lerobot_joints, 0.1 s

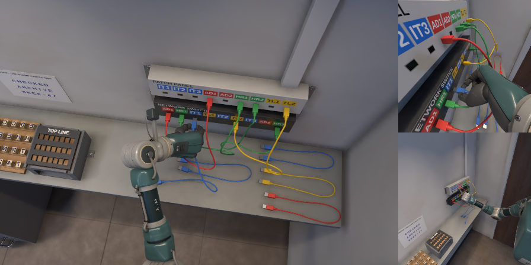R joints 35 26 -19 95 -15 -92 115, 672 -321 1060, 71 -3 -71, -3 -100 1, 2, tips 15 35 124, 16 59 126, 7 45 64, -10 43 58, -21 41 52. Torso joints 790. Base. Camera 246 -401 2076, 38 6 -93, 15 -99 0
{"j1.pos": 34.9, "j2.pos": 25.6, "j3.pos": -19.0, "j4.pos": 94.7, "j5.pos": -15.0, "j6.pos": -91.9, "j7.pos": 114.5, "grip.pos": 2, "thumb_x.pos": 15.3, "thumb_y.pos": 34.7, "thumb_z.pos": 124.3, "index_x.pos": 15.6, "index_y.pos": 59.3, "index_z.pos": 125.7, "middle_x.pos": 6.9, "middle_y.pos": 44.7, "middle_z.pos": 64.5, "ring_x.pos": -9.8, "ring_y.pos": 42.5, "ring_z.pos": 57.7, "little_x.pos": -21.3, "little_y.pos": 40.9, "little_z.pos": 52.4, "t1.pos": 789.9, "forward.pos": 0.0, "left.pos": 0.0, "turn_left.pos": 0.0}

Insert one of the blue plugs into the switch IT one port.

{"j1.pos": 35.5, "j2.pos": 25.3, "j3.pos": -19.2, "j4.pos": 93.7, "j5.pos": -15.2, "j6.pos": -91.3, "j7.pos": 114.6, "grip.pos": 0, "thumb_x.pos": 15.6, "thumb_y.pos": 42.4, "thumb_z.pos": 122.2, "index_x.pos": 16.6, "index_y.pos": 51.5, "index_z.pos": 123.5, "middle_x.pos": 6.9, "middle_y.pos": 44.8, "middle_z.pos": 64.6, "ring_x.pos": -9.9, "ring_y.pos": 42.6, "ring_z.pos": 57.3, "little_x.pos": -20.9, "little_y.pos": 40.8, "little_z.pos": 52.3, "t1.pos": 789.9, "forward.pos": 0.0, "left.pos": 0.0, "turn_left.pos": 0.0}
